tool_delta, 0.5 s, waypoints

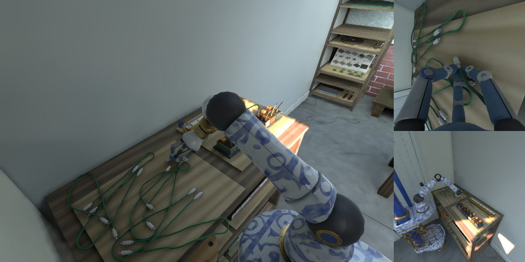R -115 654 632, -71 67 -22, 64 74 20, 0, tips 0 -13 145, 4 5 146, -4 -2 144. Base. Camera 1537, -2 63 78, 100 3 0

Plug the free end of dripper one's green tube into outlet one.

R500501501t500505498i492492495m509499497 B500500500
